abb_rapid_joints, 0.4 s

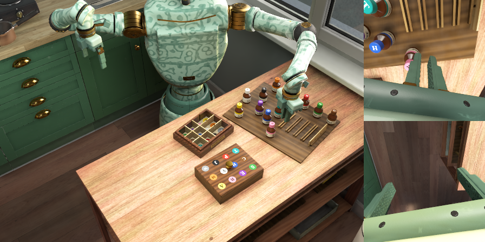R joints 164 78 -114 115 -132 159 -160, 362 -392 329, -1 1 -100, 74 67 0, 110. L joints 109 54 -97 84 128 -107 -6, 571 359 121, -1 -1 -100, 94 35 -1, 13. Torso joints 223. Base. Camera 1656 -99 1237, -71 2 -71, 7 100 -4
T_ROB_R: MoveAbsJ [164.2,77.7,-113.7,115.1,-131.6,159.4,-160.2], vmax, fine, tool0;
T_ROB_R: g_MoveTo 110.0;
T_ROB_L: MoveAbsJ [109.4,54.2,-97.5,84.2,128.3,-106.7,-5.8], vmax, fine, tool0;
T_ROB_L: g_MoveTo 13.3;
Set_torso [222.9];
Set_base [0.0,0.0,0.0];

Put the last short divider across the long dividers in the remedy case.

T_ROB_R: MoveAbsJ [164.2,77.7,-113.7,115.1,-131.6,159.4,-160.3], vmax, fine, tool0;
T_ROB_L: MoveAbsJ [108.6,56.7,-97.1,71.1,128.1,-107.4,-4.3], vmax, fine, tool0;
Set_base [0.1,-0.1,0.0];
